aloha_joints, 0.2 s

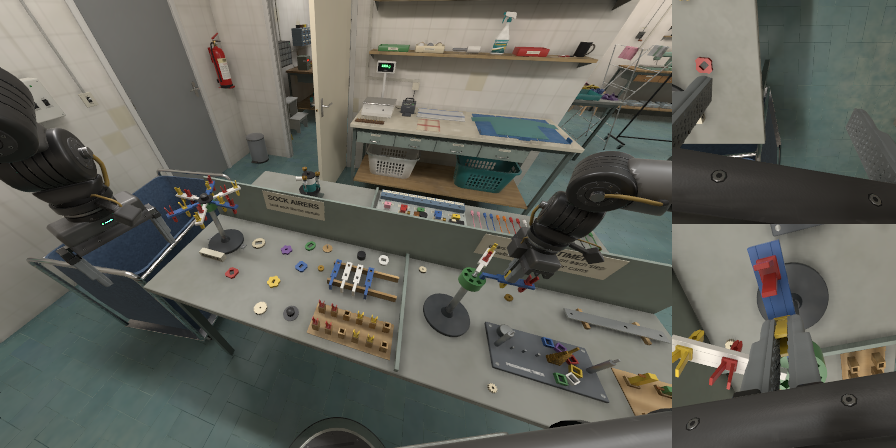R joints 124 68 -135 114 -74 6 64, 414 -490 1132, 0 0 -100, -92 38 0, 8. L joints 135 47 -126 119 -76 25 -151, 449 353 1270, 0 0 -100, -81 59 0, 110. Torso joints 922. Base. Camera 133 -8 1623, 72 -7 -69, -10 -99 0
[2.354, 0.825, -2.197, 2.073, -1.320, 0.436, -2.635, 1.00, 2.161, 1.187, -2.348, 1.982, -1.285, 0.102, 1.118, 0.07, 0.922, 0.000, 0.000, 0.000]

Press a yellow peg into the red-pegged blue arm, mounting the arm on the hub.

[2.353, 0.826, -2.197, 2.073, -1.320, 0.435, -2.635, 1.00, 2.142, 1.186, -2.349, 1.979, -1.271, 0.090, 1.117, 0.00, 0.922, 0.000, 0.000, 0.000]
